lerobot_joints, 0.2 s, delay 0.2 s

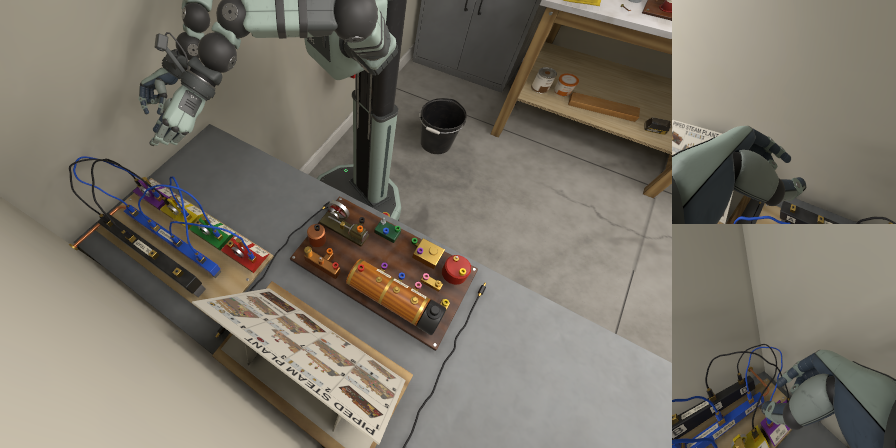R joints 130 8 46 93 38 21 53, 652 -16 334, 51 60 -62, 77 -64 1, 13, tips 13 21 104, 13 58 106, 5 36 62, -9 34 55. L joints 147 32 45 85 55 9 37, 662 289 495, 72 -33 -61, -45 -89 -4, 14, tips 12 -21 104, 13 -58 105, 6 -37 62, -8 -34 55. Torso joints 825. Base. Camera 621 930 994, -25 -45 -86, -84 54 -5
{"right_j1.pos": 130.1, "right_j2.pos": 8.0, "right_j3.pos": 46.0, "right_j4.pos": 93.0, "right_j5.pos": 38.4, "right_j6.pos": 21.5, "right_j7.pos": 53.0, "right_grip.pos": 17, "right_thumb_x.pos": 12.6, "right_thumb_y.pos": 21.1, "right_thumb_z.pos": 104.5, "right_index_x.pos": 12.8, "right_index_y.pos": 57.9, "right_index_z.pos": 105.6, "right_middle_x.pos": 5.3, "right_middle_y.pos": 36.5, "right_middle_z.pos": 62.1, "right_ring_x.pos": -8.5, "right_ring_y.pos": 34.1, "right_ring_z.pos": 55.4, "left_j1.pos": 146.6, "left_j2.pos": 32.1, "left_j3.pos": 44.6, "left_j4.pos": 84.9, "left_j5.pos": 55.0, "left_j6.pos": 9.4, "left_j7.pos": 37.4, "left_grip.pos": 17, "left_thumb_x.pos": 12.4, "left_thumb_y.pos": -20.9, "left_thumb_z.pos": 104.5, "left_index_x.pos": 12.9, "left_index_y.pos": -57.8, "left_index_z.pos": 105.1, "left_middle_x.pos": 5.5, "left_middle_y.pos": -36.9, "left_middle_z.pos": 62.1, "left_ring_x.pos": -8.4, "left_ring_y.pos": -33.8, "left_ring_z.pos": 55.1, "t1.pos": 825.4, "forward.pos": 0.0, "left.pos": 0.0, "turn_left.pos": 0.0}

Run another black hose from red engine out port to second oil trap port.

{"right_j1.pos": 128.9, "right_j2.pos": 7.0, "right_j3.pos": 45.8, "right_j4.pos": 90.6, "right_j5.pos": 37.9, "right_j6.pos": 20.5, "right_j7.pos": 52.2, "right_grip.pos": 17, "right_thumb_x.pos": 12.5, "right_thumb_y.pos": 21.4, "right_thumb_z.pos": 104.4, "right_index_x.pos": 12.7, "right_index_y.pos": 57.6, "right_index_z.pos": 105.6, "right_middle_x.pos": 5.2, "right_middle_y.pos": 36.6, "right_middle_z.pos": 62.4, "right_ring_x.pos": -8.6, "right_ring_y.pos": 34.7, "right_ring_z.pos": 55.2, "left_j1.pos": 145.1, "left_j2.pos": 31.6, "left_j3.pos": 44.3, "left_j4.pos": 82.8, "left_j5.pos": 53.8, "left_j6.pos": 8.8, "left_j7.pos": 36.5, "left_grip.pos": 17, "left_thumb_x.pos": 12.9, "left_thumb_y.pos": -20.1, "left_thumb_z.pos": 104.6, "left_index_x.pos": 12.8, "left_index_y.pos": -57.5, "left_index_z.pos": 105.0, "left_middle_x.pos": 5.5, "left_middle_y.pos": -36.6, "left_middle_z.pos": 62.7, "left_ring_x.pos": -8.4, "left_ring_y.pos": -33.8, "left_ring_z.pos": 54.9, "t1.pos": 825.3, "forward.pos": -38.1, "left.pos": -38.0, "turn_left.pos": 6.2}
